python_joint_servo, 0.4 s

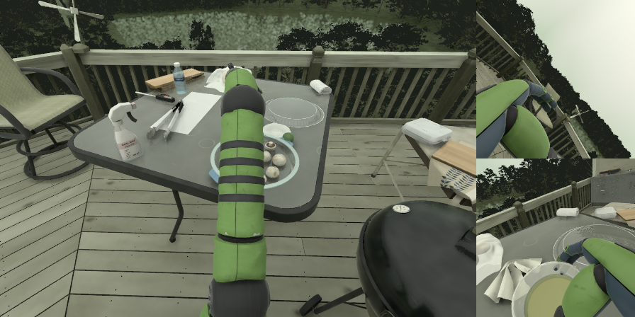R joints 60 26 -7 61 -49 33 112, 352 -1049 1060, 47 -46 -75, -70 -71 0, 106, tips 15 -22 143, 23 99 144, 6 99 144. L joints -30 -17 -15 132 -59 -25 117, 492 81 1318, 24 -97 -2, -96 -24 -12, 118, tips 15 27 141, 23 -110 144, 6 -110 144. Torso joints 392. Camera 2 -82 1516, 28 -72 -64, -93 -36 0
right.servo_j([1.039, 0.450, -0.128, 1.071, -0.849, 0.580, 1.957])
right.gripper.move(0.106)
right.move_thumb(0.015, -0.022, 0.143)
right.move_index(0.023, 0.099, 0.144)
right.move_middle(0.006, 0.099, 0.144)
left.servo_j([-0.524, -0.292, -0.264, 2.296, -1.037, -0.443, 2.035])
left.gripper.move(0.118)
left.move_thumb(0.015, 0.027, 0.141)
left.move_index(0.023, -0.110, 0.144)
left.move_middle(0.006, -0.110, 0.144)
torso.move(0.392)

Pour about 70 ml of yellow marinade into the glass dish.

right.servo_j([1.066, 0.307, -0.135, 1.304, -0.862, 0.445, 1.918])
right.gripper.move(0.091)
right.move_thumb(0.017, -0.005, 0.148)
right.move_index(0.022, 0.082, 0.144)
right.move_middle(0.006, 0.085, 0.143)
left.servo_j([-0.524, -0.293, -0.265, 2.297, -1.038, -0.443, 2.036])
